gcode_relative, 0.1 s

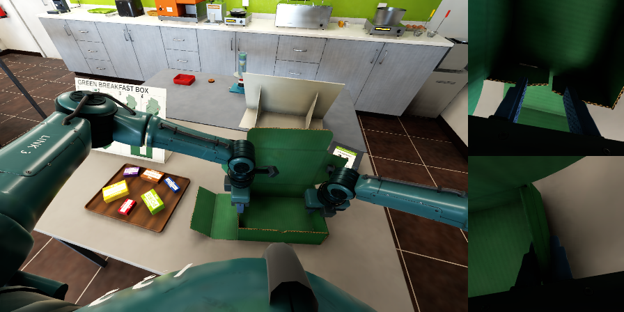R 475 -171 31, 21 4 -98, 16 -99 0, 12. L 427 64 83, 7 0 -100, -99 -15 -7, 48. Base. Head 12 45. Camera 106 17 602, 69 15 -71, 21 -98 0

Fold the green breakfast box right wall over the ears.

T1 G91 G1 X-0.1 Y-0.4 Z-0.6 A-0.1 B-0.2 C0.0 S6.6
T2 G91 G1 X0.0 Y0.0 Z0.0 A0.0 B0.0 C0.0 S48.1
